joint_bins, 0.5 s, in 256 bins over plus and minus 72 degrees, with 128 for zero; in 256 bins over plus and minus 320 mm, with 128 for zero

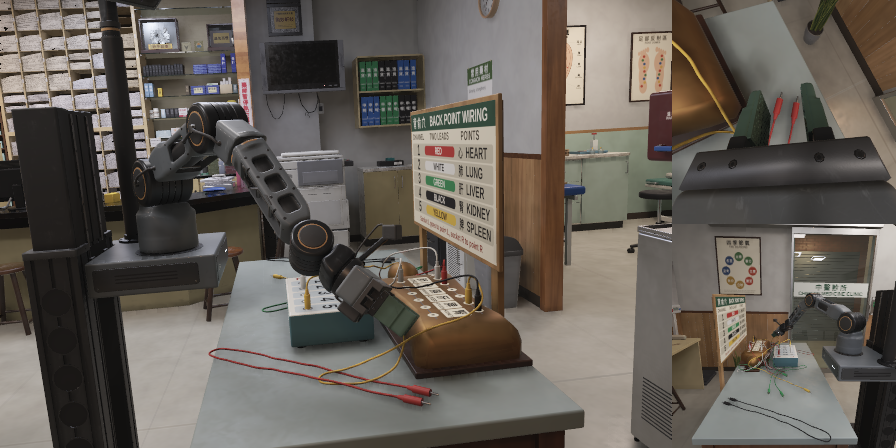R joints 56 63 71 110 19 33, 504 -555 111, 68 -46 -56, -34 -89 32, 36. Torso joints 546. Base. Camera 323 -1284 390, 11 98 -16, 99 -12 -6

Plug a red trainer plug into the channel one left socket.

131 148 109 148 130 146 96 128 128 128 128
